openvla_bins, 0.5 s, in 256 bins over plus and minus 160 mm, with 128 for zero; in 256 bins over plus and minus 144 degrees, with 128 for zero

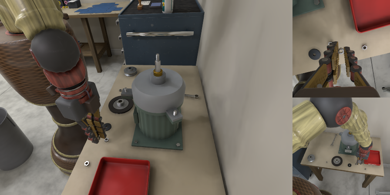R -155 118 488, 7 75 66, -34 64 -69, 11. Camera 1191, -6 -75 -66

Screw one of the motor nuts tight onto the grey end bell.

145 80 113 125 100 103 18
